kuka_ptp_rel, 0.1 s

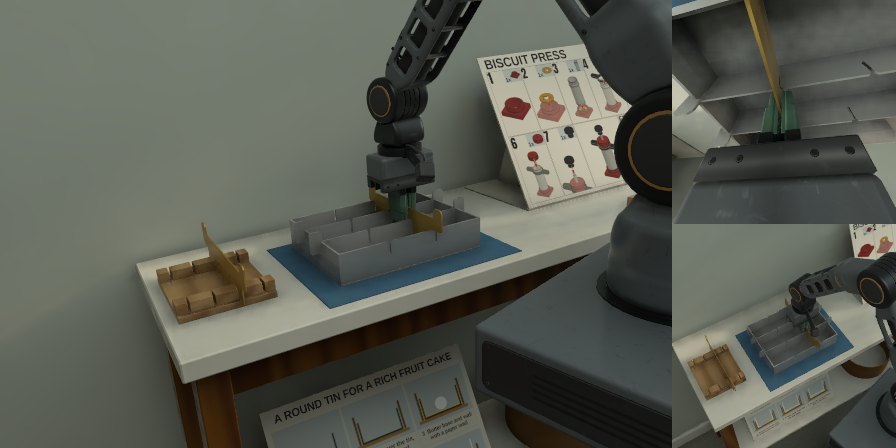R joints 4 30 110 0 40 11, 489 -31 51, -1 0 -100, 26 97 0, 1. Torso joints 500. Base. Camera -149 638 374, 73 -60 -34, -66 -75 -8

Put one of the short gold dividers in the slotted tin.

PTP_REL {A1 0.09, A2 0.29, A3 0.01, A4 0.18, A5 -0.33, A6 -0.22}
GRIP(0.4)
